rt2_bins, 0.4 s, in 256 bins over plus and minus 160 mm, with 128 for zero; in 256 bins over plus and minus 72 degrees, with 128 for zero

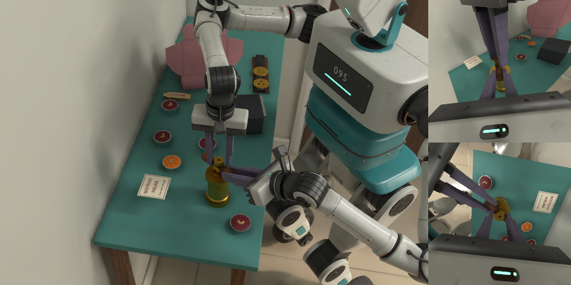R 467 -41 166, 0 0 -100, 79 -62 0, 36. L 455 -1 143, 27 -82 -50, -95 -31 0, 19. Base. Camera 859 625 1025, -34 -61 -72, -88 48 1

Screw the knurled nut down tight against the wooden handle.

0 128 128 128 128 128 118 255 128 128 128 128 128 128 255 128 128 128
